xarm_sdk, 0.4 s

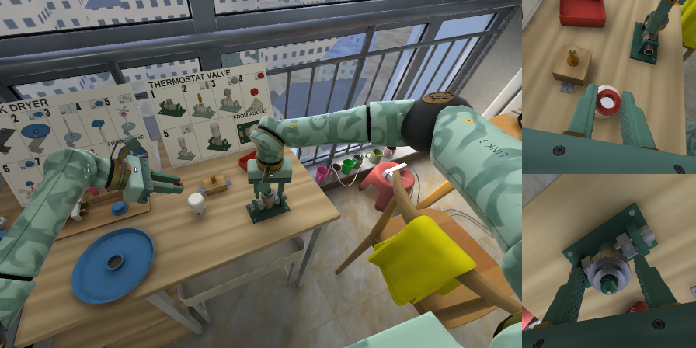R 521 -162 77, 1 -1 -100, 26 97 0, 54. L 573 78 141, 11 -76 -64, -99 -15 0, 25. Camera 149 -23 594, 64 -20 -74, -29 -96 0
right.set_servo_cartesian([521.1, -161.6, 76.7, -179.7, 0.6, 165.1])
right.set_gripper_position(419)
left.set_servo_cartesian([573.5, 78.4, 140.9, -179.7, -50.2, -81.8])
left.set_gripper_position(195)

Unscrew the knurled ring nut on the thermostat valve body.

right.set_servo_cartesian([520.5, -160.8, 76.1, -180.4, 0.5, 112.4])
left.set_gripper_position(0)
